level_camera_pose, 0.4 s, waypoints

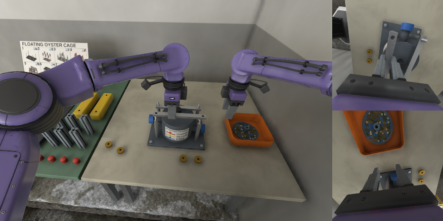R 254 419 451, 0 100 0, -11 0 -99, 46. L 22 386 405, 0 100 -1, 9 1 100, 18. Base. Camera 556, 0 68 74, 100 0 0
R564605363500600500489500401046 L506596351500600499509501600018 B500500500

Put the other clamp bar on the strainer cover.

R566606362500600500488500401046 L505596353500600500509500600000
